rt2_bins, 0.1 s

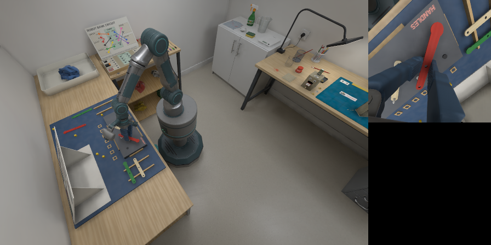R 447 100 909, 25 16 -96, 78 55 30, 17. Base. Camera 399 710 1778, -31 -47 -83, -82 58 -2

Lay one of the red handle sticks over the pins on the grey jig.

0 128 129 126 129 129 128 226 128 128 128
